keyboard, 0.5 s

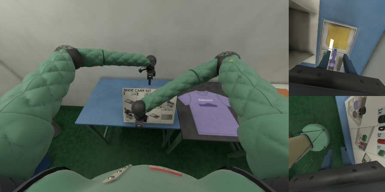R -28 649 297, 0 100 0, 8 0 100, 26. L 49 585 687, 0 100 0, 6 0 100, 40. Base. Head 0 48. Camera 773, 0 75 66, 100 0 0

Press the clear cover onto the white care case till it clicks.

L> a17 r15 w1
